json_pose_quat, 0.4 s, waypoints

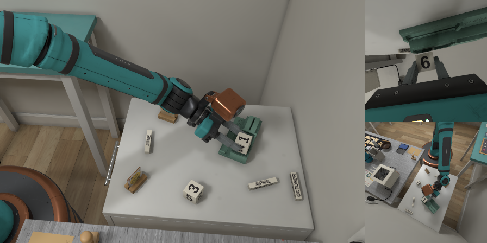R 869 -49 766, 70 -58 -42, 64 77 0, 39. Camera 587 -503 1475, 16 61 -77, 97 -25 0
{"arm": {"position": [0.869, -0.049, 0.766], "rotation": [0.507, 0.285, 0.792, -0.184], "gripper": 0.039}}

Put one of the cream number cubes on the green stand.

{"arm": {"position": [0.869, -0.048, 0.763], "gripper": 0.029}}
